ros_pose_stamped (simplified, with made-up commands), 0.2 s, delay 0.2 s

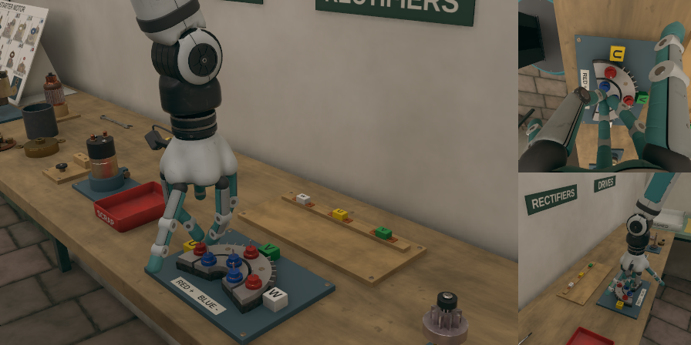R 451 9 900, 0 0 -100, 71 -71 0, 5, tips 0 -10 147, 106 -34 135, 7 9 147, -7 8 147, -112 -36 130. Camera 98 -645 1309, 52 76 -40, 81 -59 -5
pose: {position: {x: 0.4511, y: 0.0094, z: 0.9000}, orientation: {x: 0.924, y: 0.383, z: -0.001, w: 0.002}}
gripper: {position: 0.0053}
thumb: {thumb_x: 0.0000, thumb_y: -0.0099, thumb_z: 0.1465}
index: {index_x: 0.1061, index_y: -0.0341, index_z: 0.1353}
middle: {middle_x: 0.0070, middle_y: 0.0088, middle_z: 0.1474}
ring: {ring_x: -0.0069, ring_y: 0.0083, ring_z: 0.1473}
little: {little_x: -0.1124, little_y: -0.0363, little_z: 0.1295}

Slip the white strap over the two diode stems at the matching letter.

pose: {position: {x: 0.4539, y: 0.0101, z: 0.9012}, orientation: {x: 0.923, y: 0.385, z: -0.001, w: 0.002}}
gripper: {position: 0.0054}
thumb: {thumb_x: 0.0000, thumb_y: -0.0121, thumb_z: 0.1465}
index: {index_x: 0.1091, index_y: -0.0349, index_z: 0.1325}
middle: {middle_x: 0.0068, middle_y: 0.0096, middle_z: 0.1465}
ring: {ring_x: -0.0069, ring_y: 0.0096, ring_z: 0.1463}
little: {little_x: -0.1127, little_y: -0.0363, little_z: 0.1300}
